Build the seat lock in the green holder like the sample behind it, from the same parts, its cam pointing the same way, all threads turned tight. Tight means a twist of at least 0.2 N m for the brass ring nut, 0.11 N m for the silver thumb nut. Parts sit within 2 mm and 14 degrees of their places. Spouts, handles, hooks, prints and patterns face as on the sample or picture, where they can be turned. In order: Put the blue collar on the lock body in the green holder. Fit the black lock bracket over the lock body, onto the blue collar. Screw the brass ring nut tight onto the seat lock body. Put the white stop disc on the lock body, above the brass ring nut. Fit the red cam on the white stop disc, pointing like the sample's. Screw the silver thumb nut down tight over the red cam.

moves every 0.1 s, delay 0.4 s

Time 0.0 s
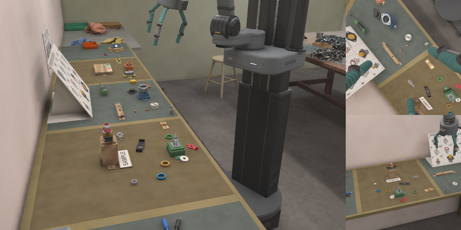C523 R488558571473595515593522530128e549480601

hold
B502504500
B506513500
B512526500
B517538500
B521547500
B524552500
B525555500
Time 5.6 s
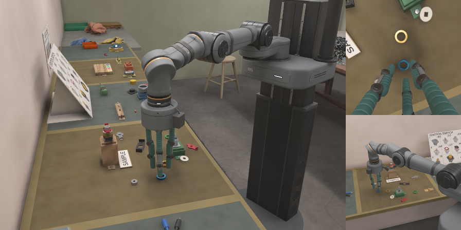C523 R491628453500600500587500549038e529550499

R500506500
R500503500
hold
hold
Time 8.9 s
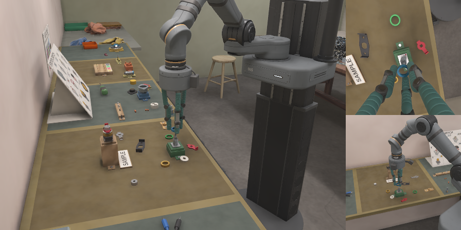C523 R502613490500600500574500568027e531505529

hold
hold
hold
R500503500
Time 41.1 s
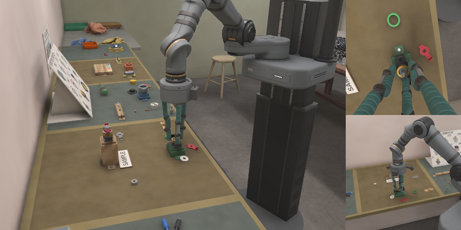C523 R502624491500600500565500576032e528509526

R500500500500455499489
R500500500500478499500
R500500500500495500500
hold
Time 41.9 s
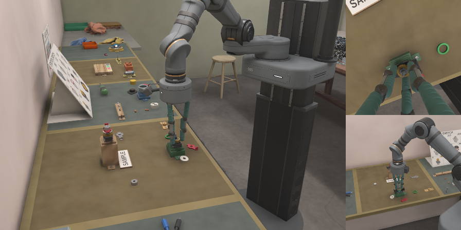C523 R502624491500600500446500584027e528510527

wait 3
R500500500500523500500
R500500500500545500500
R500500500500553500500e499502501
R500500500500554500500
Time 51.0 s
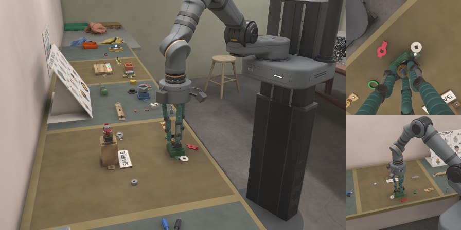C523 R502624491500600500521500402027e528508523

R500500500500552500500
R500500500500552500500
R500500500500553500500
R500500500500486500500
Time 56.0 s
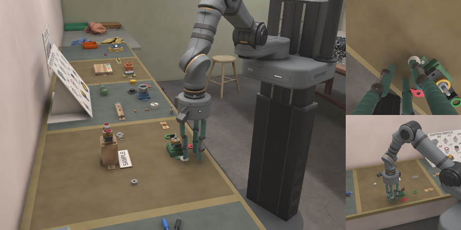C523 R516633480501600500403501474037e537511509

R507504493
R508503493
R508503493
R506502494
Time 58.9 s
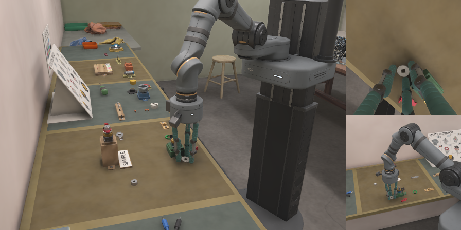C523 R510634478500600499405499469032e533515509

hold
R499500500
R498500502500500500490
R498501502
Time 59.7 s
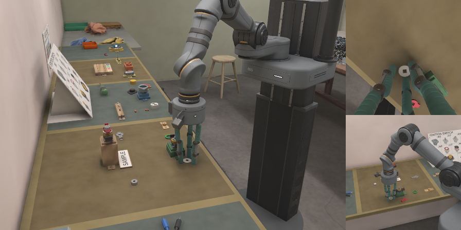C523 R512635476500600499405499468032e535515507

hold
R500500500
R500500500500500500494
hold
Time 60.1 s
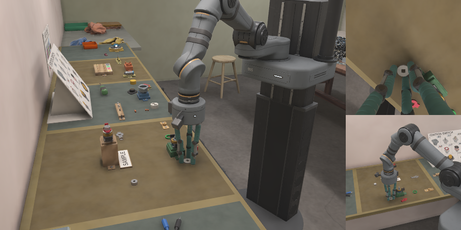C523 R512635477500600499405499468027e534516508

hold
R500494500
R500486500
R500475500500496500500
R499467502500490500500
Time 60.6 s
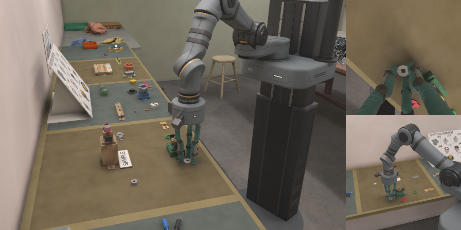C523 R512635477500600499405499468027e534515508

R496462508501484500500
R491463515501479499500
R486473521501476499500
R483486525500474499500
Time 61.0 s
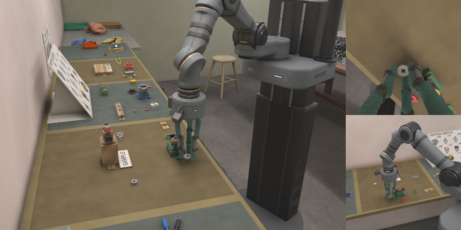C523 R512629476499600499406499466027e536511510

R484497524500474500500
R486503519500476500500
R492508512501480500500
R496510506501485500500
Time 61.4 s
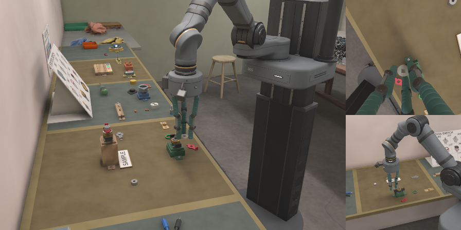C523 R508614482499600499420499440027e537503519

R499507502500492500500
R500502500500497500500
R500500500
hold
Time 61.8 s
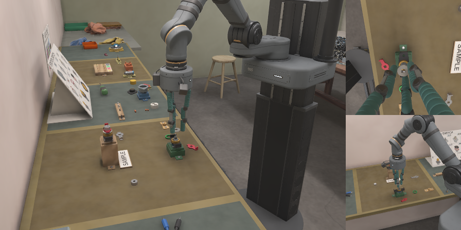C523 R502614491500600499446499416027e533502524

hold
R500500500500501500500
R500500500500503500500
R500501500
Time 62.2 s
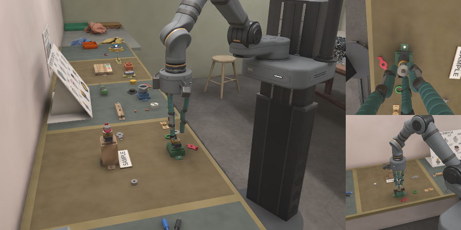C523 R502616491500600500453500412027e532503524

R500503500
R500505500
R500505500
R500504500
R500504500
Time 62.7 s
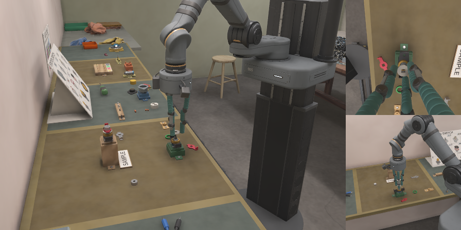C523 R502616491500600500451500413027e532503524

R500505500
R499505500
R499505500
R500505500
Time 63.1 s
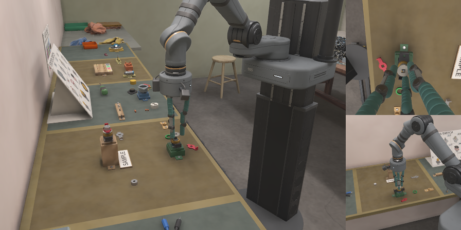C523 R502618491500600500451500413027e531504523

R500504500
R500504500
R500504500
hold
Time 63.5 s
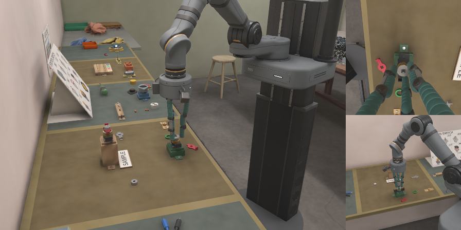C523 R502620491500600500451500413027e530505522

R500501499
hold
hold
R500501500
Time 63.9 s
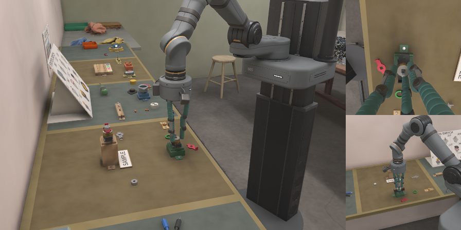C523 R502622491500600500451499413027e530506522

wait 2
R500501500500500500510
R500501500500500500506
R500500500
hold
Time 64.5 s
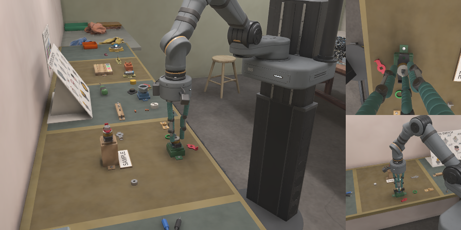C523 R502622491500600500451500413027e530506522

hold
R500494500
R501488501500500500506
R507480505
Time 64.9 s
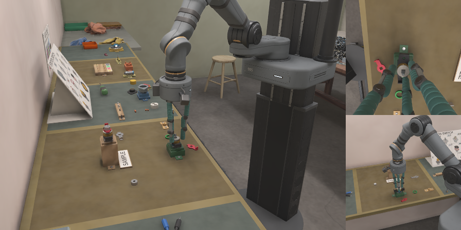C523 R502622491500600500451500413033e530506522

R514474511500498500500
R523486518500496500500
R530506523500496499500
R525523519500495499500
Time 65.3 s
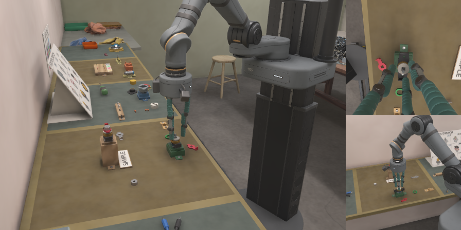C523 R502618491500600500451500413036e531504523

R515531511501494499500
R507530504501495499500
R502525501500495500500
R500518500500496500500
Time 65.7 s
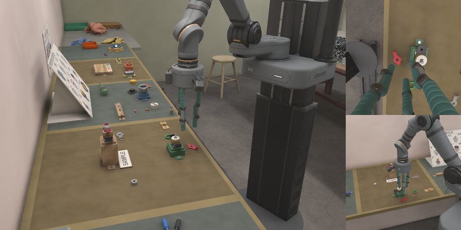C523 R513615499499600499456499410039e537496529

R500511501500498500500
R499506500500499500500
R500502500
hold
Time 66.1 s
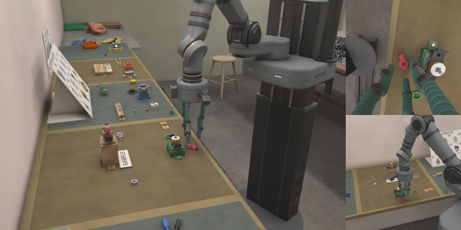C523 R516628501500600500463500407039e534501524

hold
R499503499
R499506499
R499509499
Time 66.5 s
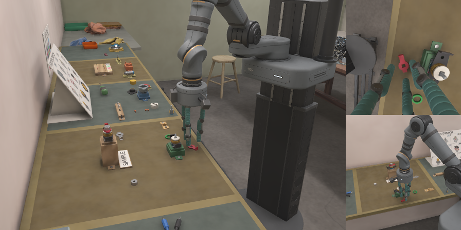C523 R515630501500600500464500407039e533504523

R500509500
R500507500
R500505500
R500503500
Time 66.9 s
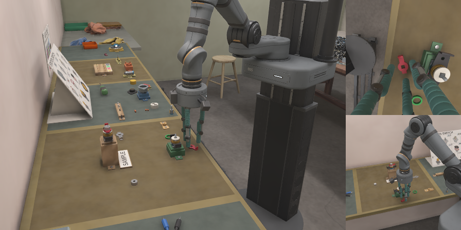C523 R515632501500600500464500407039e532505522

hold
hold
R500500500500500500484
hold
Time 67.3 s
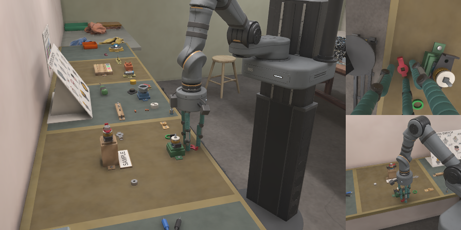C523 R515635501500600500464500407039e531507520

hold
hold
hold
hold
R500500500500500500494
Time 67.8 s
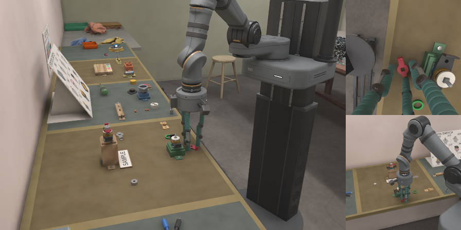C523 R515635501500600500464500407033e531507520

hold
hold
hold
hold
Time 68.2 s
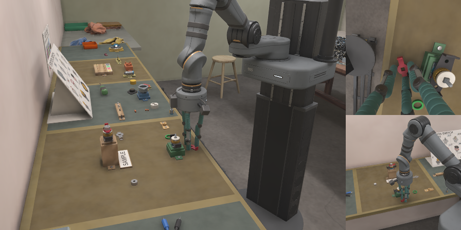C523 R515635501500600500464500407027e531507520

R500498500
R500495500
R500492500
R500489501500499500500
R500484500500492500500
R500480500500483500500
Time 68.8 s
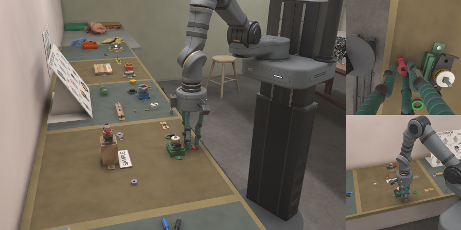C523 R515634501500600500464500407027e531507520

R500477500500474500500
R500475500500466500500
R497475497500460500500
R494476495500455499500
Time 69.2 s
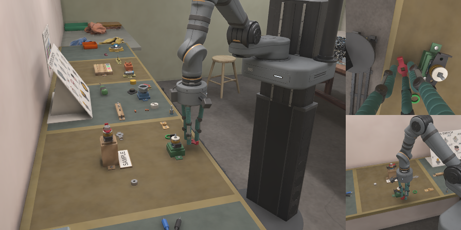C523 R515629501500600500469500405027e533503523

R490481492501450499500
R486487489501448500500
R485492487500446500500
R485496487499446500500
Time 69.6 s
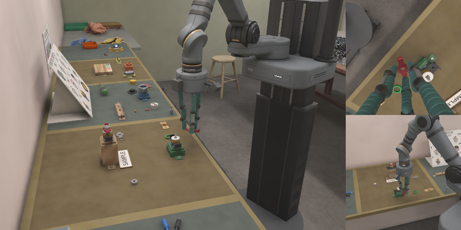C523 R514617500499600499526500403027e537497529

R486499489499446500500
R488501490500448500500
R489504491500451500500
R491506492499455500500
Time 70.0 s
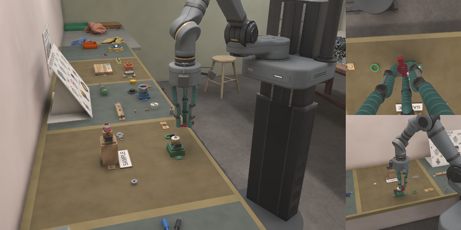C523 R509612495500600500587500451027e536498530

R494506495499460501500
R497506498500466501500
R499505499500474500500
R500505499500482500500
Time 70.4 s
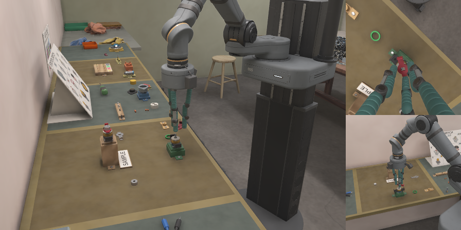C523 R504612492500600500599500517027e532502528

R500503500500490500500
R500501501500496500500
hold
hold
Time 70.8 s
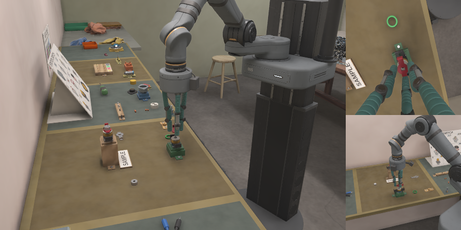C523 R502615490500600500577500563027e531505527

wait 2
R500500499500501500500
R500501499
R500503500
R500504500
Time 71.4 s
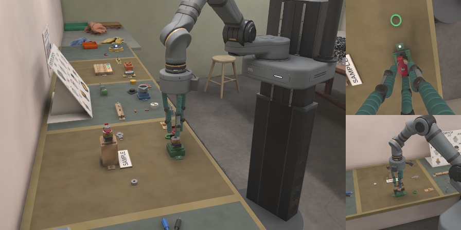C523 R502616490500600500571500570027e530505527

R500505500
R500505500
R500505500
R500505500
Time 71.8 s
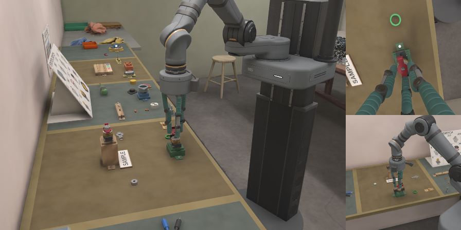C523 R502617490500600500572500570027e530505527

R500505500
R500504500
R500504500
R500504500
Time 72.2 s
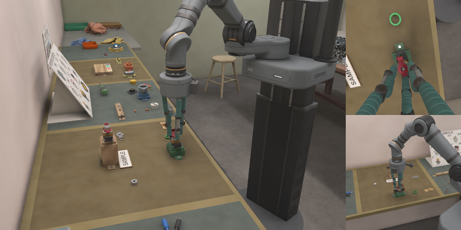C523 R502619490500600500572500570027e530507526

hold
R500500500
hold
hold
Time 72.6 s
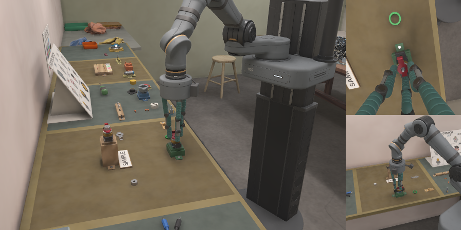C523 R502620490500600500572500570027e529508526

hold
hold
hold
R500500500500500500510
R500500500500500500506
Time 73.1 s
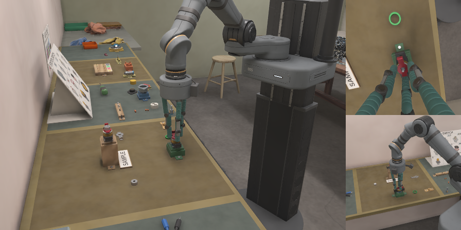C523 R502620490500600500572500570027e529508526

hold
hold
hold
R500496500
R500490500500500500493
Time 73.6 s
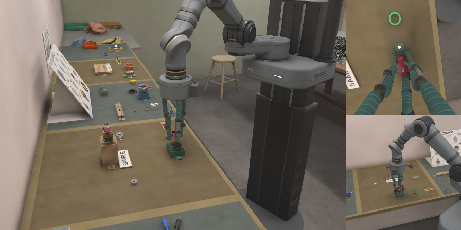C523 R502620490500600500572500570033e529508526

R496483494500497501500
R489479484499492501500
R482486473498486502500
R475500464497481503500
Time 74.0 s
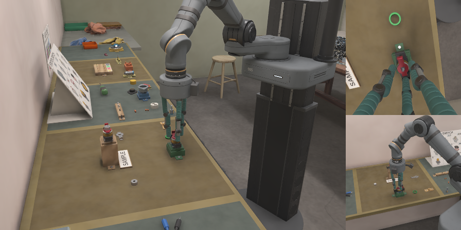C523 R502619490500600500572500570032e529507526

R472510459497478505500
R471514458497476506500
R472515459497475506500
R472516460497474507500
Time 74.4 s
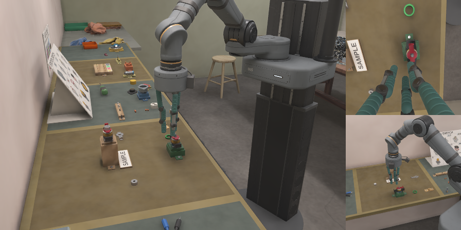C523 R498612484498600498563503578026e530507525

R473516461497473508500
R476516464497474508500
R480515471498477508500
R483515477498480508500
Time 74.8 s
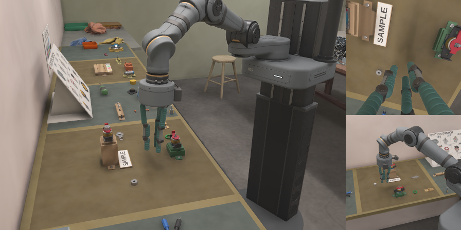C523 R484618464492599492527510596026e525522514

R488514483498483507500
R492513490499487505500
R496509494499492503500
hold
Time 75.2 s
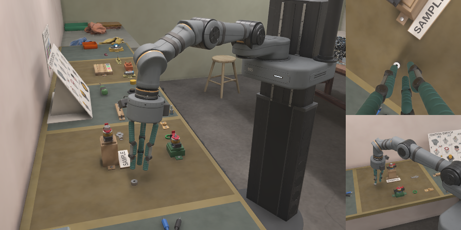C523 R475625450486598486489513599026e523541506

R499501499
hold
hold
hold
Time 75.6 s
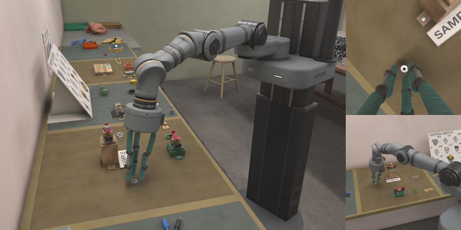C523 R473630447483597482472513595026e523549504

R500501501
R500503501
R501504500500499501500
R501507499
R500508500500500500495
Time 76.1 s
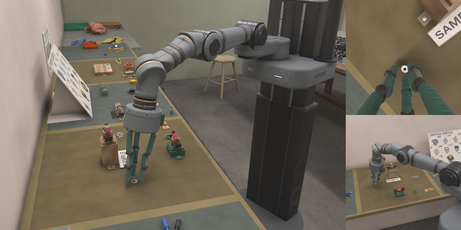C523 R472630446483597482472513595026e523550504

R500507500
R500505500
R501503502501500500500
R503501504502501499500
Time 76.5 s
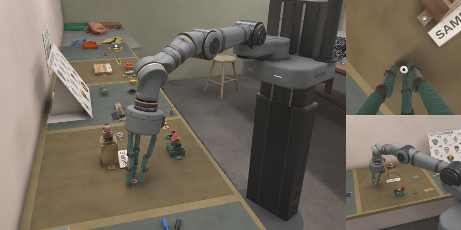C523 R473632447482597482472513595026e523549504

R507500507502502497500
R509500509503502496500
R510499511504502496500
R512499512504503496500
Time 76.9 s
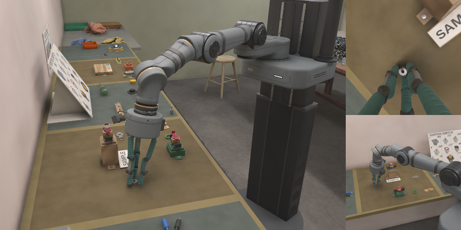C523 R473634447482597482472513595021e523551504

R513499513505503495500
R513499515505503495500
R513500514505503495500
R512500513505503495500
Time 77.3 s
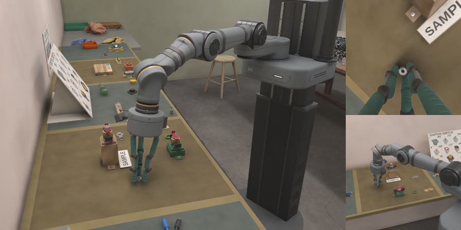C523 R476634451487598487475510596021e523549504

R511500512504503495500
R510500510504503496500
R508499508
R505499505502501499500
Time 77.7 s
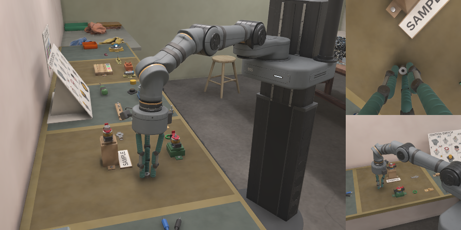C523 R481633456493600494480505598021e524546504

hold
R501501501
R500501500500500499500
R500500500
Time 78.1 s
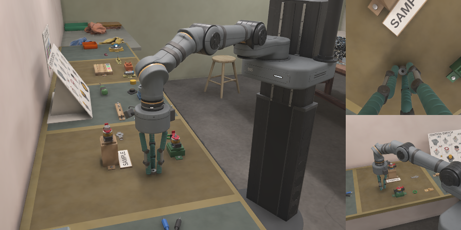C523 R486633460499600499484501599021e524544504

hold
hold
R500501499
R500502499500500500490
